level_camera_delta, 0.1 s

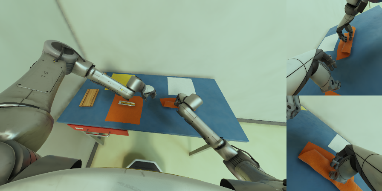R 278 634 438, 1 100 6, 10 -6 99, 14, tips 16 36 134, 25 67 136, 7 65 135, -11 66 131. L 48 585 453, -1 100 -1, -82 -1 -57, 41, tips 14 -22 134, 25 -80 136, 7 -79 136, -11 -80 132. Base. Head 6 50. Camera 796, 0 77 64, 100 0 0

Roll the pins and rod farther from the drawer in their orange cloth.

R500502506500500500502t500500501i500502500m499501501r500500500 L500500500500500500499t500500500i500500500m500501500r500501500 E500500
